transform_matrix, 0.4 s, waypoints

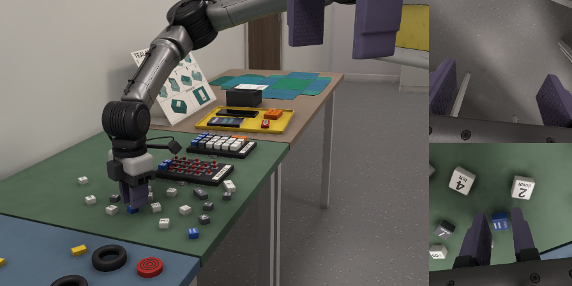R 522 -294 790, 0 0 -100, -33 94 0, 26. L 402 200 1155, 0 0 -100, 0 -100 0, 94. Camera 677 563 1207, -35 -88 -33, -92 38 -4
right matrix: -0.944 -0.329 0.001 0.522 -0.329 0.944 -0.001 -0.294 -0.001 -0.001 -1.000 0.790; gripper: 0.026
left matrix: 1.000 0.000 0.000 0.402 0.000 -1.000 0.000 0.200 0.000 0.000 -1.000 1.155; gripper: 0.094

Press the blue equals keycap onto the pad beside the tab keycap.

right matrix: -0.950 -0.312 0.001 0.521 -0.312 0.950 -0.001 -0.294 -0.001 -0.001 -1.000 0.781; gripper: 0.012
left matrix: 1.000 0.000 0.000 0.402 0.000 -1.000 0.000 0.199 0.000 0.000 -1.000 1.155
